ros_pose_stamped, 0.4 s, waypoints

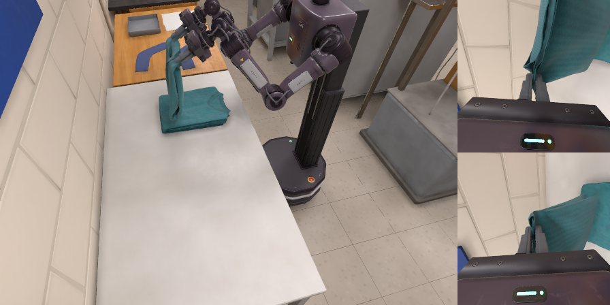R 679 -102 385, 84 -1 -54, -54 0 -84, 6. L 685 99 386, 84 -1 -54, -54 1 -84, 6. Base. Camera 721 1107 987, -15 -63 -76, -97 24 -1
right_pose: {position: {x: 0.6791, y: -0.1023, z: 0.3845}, orientation: {x: -0.620, y: 0.619, z: -0.343, w: 0.338}}
right_gripper: {position: 0.0065}
left_pose: {position: {x: 0.6845, y: 0.0994, z: 0.3857}, orientation: {x: -0.616, y: 0.625, z: -0.342, w: 0.337}}
left_gripper: {position: 0.0057}
base: {forward: 0.0000, left: 0.0000, turn_left: 0.000}

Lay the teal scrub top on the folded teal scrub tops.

right_pose: {position: {x: 0.6788, y: -0.1014, z: 0.3849}, orientation: {x: -0.620, y: 0.619, z: -0.345, w: 0.338}}
right_gripper: {position: 0.0060}
left_pose: {position: {x: 0.6841, y: 0.1003, z: 0.3862}, orientation: {x: -0.616, y: 0.624, z: -0.343, w: 0.337}}
left_gripper: {position: 0.0060}
base: {forward: 0.0015, left: -0.0466, turn_left: -0.002}
